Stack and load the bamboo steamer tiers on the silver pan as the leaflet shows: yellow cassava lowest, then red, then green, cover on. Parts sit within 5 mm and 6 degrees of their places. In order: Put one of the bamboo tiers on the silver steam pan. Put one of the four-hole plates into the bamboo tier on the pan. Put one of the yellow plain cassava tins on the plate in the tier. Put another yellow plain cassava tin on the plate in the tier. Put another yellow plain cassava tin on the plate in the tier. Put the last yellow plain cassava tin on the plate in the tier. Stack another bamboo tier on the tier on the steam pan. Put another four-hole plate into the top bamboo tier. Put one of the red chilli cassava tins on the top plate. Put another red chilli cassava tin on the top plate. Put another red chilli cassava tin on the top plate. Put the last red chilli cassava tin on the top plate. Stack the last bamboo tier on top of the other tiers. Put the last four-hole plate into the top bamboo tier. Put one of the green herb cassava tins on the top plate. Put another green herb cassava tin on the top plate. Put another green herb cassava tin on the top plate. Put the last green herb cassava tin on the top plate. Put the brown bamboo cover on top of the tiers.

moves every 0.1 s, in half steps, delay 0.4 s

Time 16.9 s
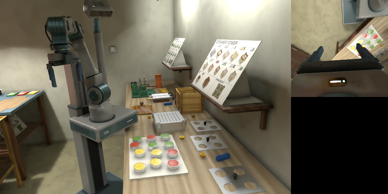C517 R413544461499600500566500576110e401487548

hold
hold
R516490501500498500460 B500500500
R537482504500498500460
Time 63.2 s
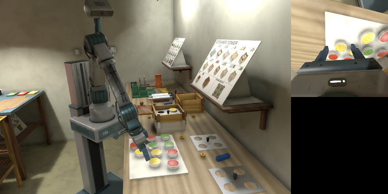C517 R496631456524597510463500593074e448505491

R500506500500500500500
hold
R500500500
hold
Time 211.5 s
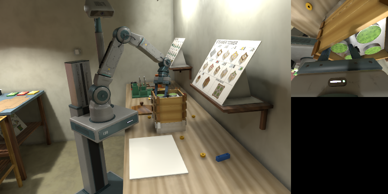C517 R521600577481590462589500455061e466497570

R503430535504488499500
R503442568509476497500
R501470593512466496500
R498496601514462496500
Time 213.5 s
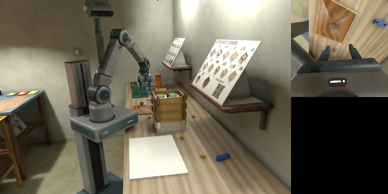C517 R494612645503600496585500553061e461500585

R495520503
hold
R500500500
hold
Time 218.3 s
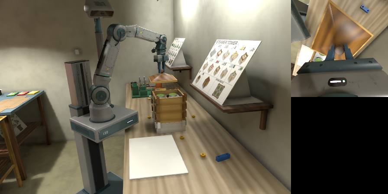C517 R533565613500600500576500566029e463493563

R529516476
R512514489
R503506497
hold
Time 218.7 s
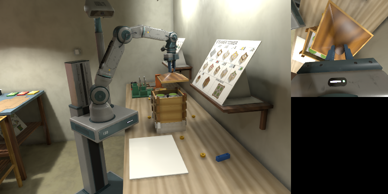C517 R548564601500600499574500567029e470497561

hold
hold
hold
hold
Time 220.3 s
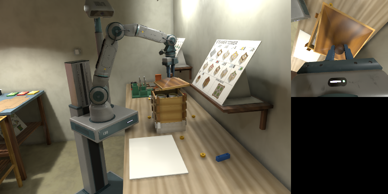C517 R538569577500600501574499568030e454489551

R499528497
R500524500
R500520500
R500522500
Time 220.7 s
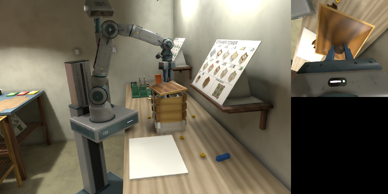C517 R533574568500600500574500567029e452488550

hold
R500522500
hold
R500518500
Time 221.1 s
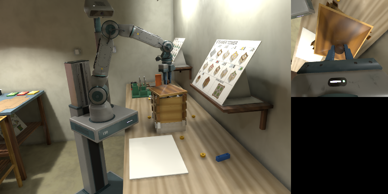C517 R533576568500600500574500567029e452488550

R500506500
R500490500
R500470500
R501450503
R504454512
R513470523
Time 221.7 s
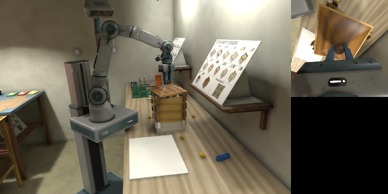C517 R533576568500600500574500567029e452488550

R521486537
R525494544
R526498549
R526498549
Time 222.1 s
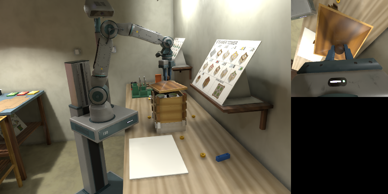C517 R534569570500600500574500567029e452488550

R526498549
R528498549
R530500550
R530500550
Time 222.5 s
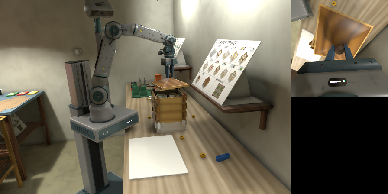C517 R539568579499600500574501567029e458490553

R527498547
R527498547
R523498539
R516498528
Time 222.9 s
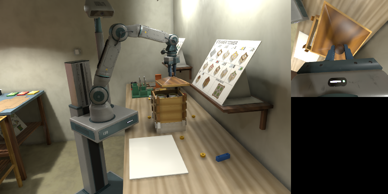C517 R545568588499600500574501567029e466494557

R508498515
hold
hold
hold
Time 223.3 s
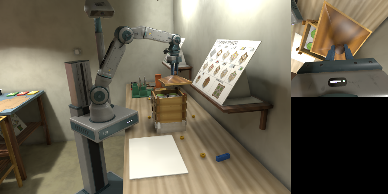C517 R550568597499600500574501567029e472497560

hold
hold
hold
R491498484500502500500
R482498466502504501500
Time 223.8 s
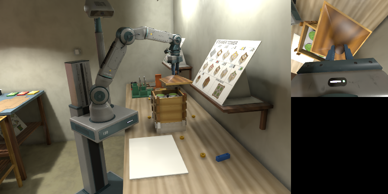C517 R551568599500600500574500567029e472497561

R466498438503506499500
R454500415503506497500
R448502404503508497500
R449506407503508499500
R456512418502508501500
R464518431500508500500
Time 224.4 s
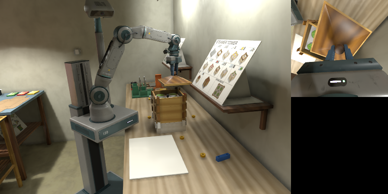C517 R546568590500600501576499565029e463492555

R475522456501504498500
R485526476
R495528490
R499528496
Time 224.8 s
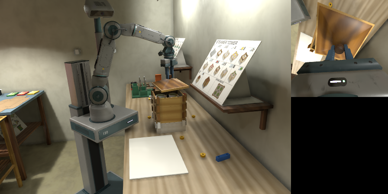C517 R536570572502600503579497561029e451488550

R500524500
R499522502
R499522502502502501500
hold
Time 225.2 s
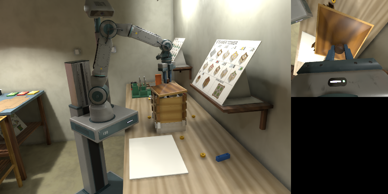C517 R533576568502600503580496560029e451488549

hold
R498506499
R498490499
R498470499
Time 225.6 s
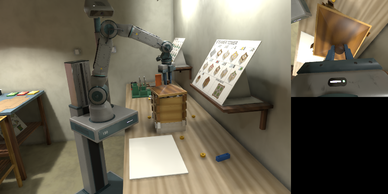C517 R533577568503600504580495560029e451488549

R499452502
R501454511
R501466523500502500500
R500482538500506500500
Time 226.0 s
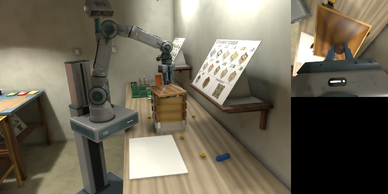C517 R533576568502600504580496559029e450488549

R499492548500508500500
R499498552500508500500
R499498552500508500500
R499498552500510500500
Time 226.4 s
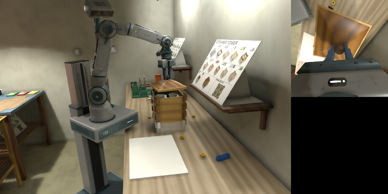C517 R534568571502600504581496558029e449487550

R499498552500510500500
R499500552500508500500
R500498551500508500500
R501498542
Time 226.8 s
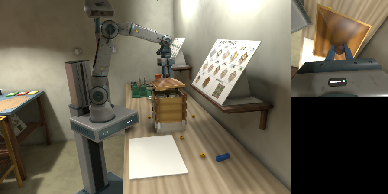C517 R534568581502600503585496553029e451488552

R500498532500504500500
R499498516
R498498506502502501500
hold
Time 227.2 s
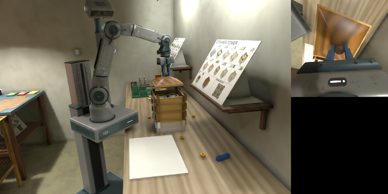C517 R534568592503600503588496548029e454489555

hold
hold
hold
hold
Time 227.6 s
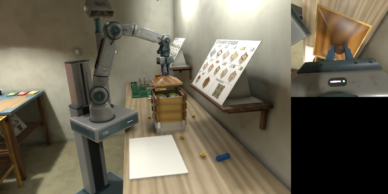C517 R534568595502600503589496546029e455489556

R501498485
R500498468
R499498441
R499500420501500498500
R499506409
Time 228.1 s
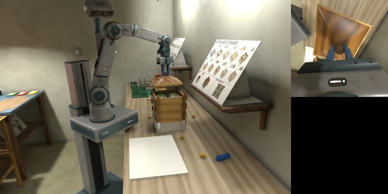C517 R534568594502600503589496546029e455489555

R499510413
R498516430
R499522445
R499526466
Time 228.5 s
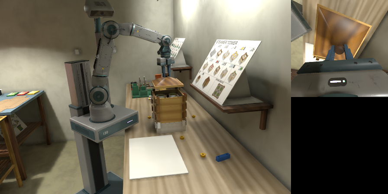C517 R534568580503600504589495546029e450488552

R501528484
R499526496
R500524500
R500520500
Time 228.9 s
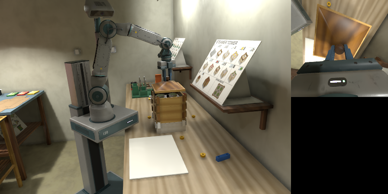C517 R533573568503600504589496546029e449487549

R500516500
R500508500
hold
hold
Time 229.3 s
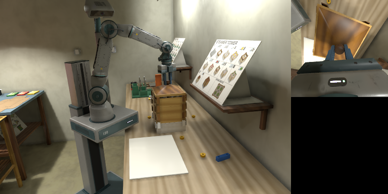C517 R533578567503600504589496546029e451488549

R500500500500500500535
hold
hold
hold
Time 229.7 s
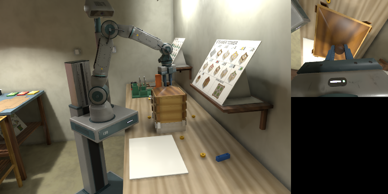C517 R534580567503600504589496546029e452488549

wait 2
R498486499
R497468501
R494442511
R488428523
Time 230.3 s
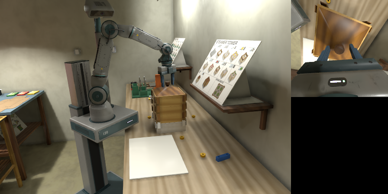C517 R534580567503600504589496546064e452488549

R473426548
R462436570
R455446584
R454454586
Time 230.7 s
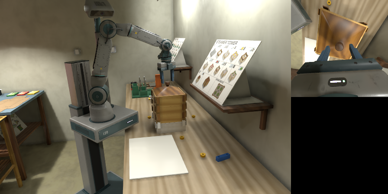C517 R533569570503600504589496546064e448487550

R458464577
R465474566
R475486549
R484498530
